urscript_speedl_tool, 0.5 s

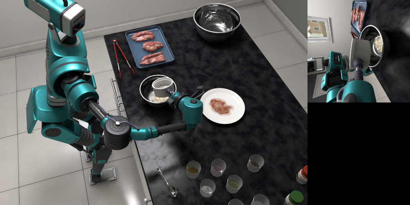R 38 957 773, -46 39 80, 48 87 -14, 0. Camera 1105, -2 80 60, 100 2 0

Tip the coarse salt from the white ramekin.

speedl(in_tool([0.000, -0.006, 0.026, -0.04, -0.11, -0.04]), a=5)
rq_move(255)
